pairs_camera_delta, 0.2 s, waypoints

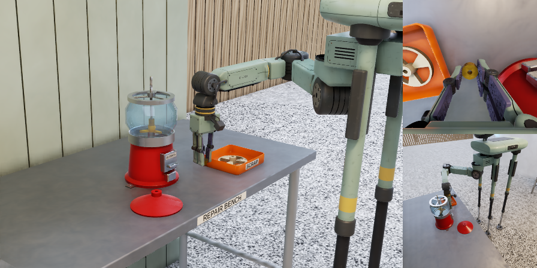R 7 76 1719, -3 95 30, -77 17 -61, 27. Base. Camera 645, 2 -95 -30

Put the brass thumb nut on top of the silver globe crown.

position x=+6 y=-51 z=-19 rotation rx=+0.1 ry=-6.2 rz=-1.9 grip=-26 | base forward=+0 left=+0 turn_left=+0.0
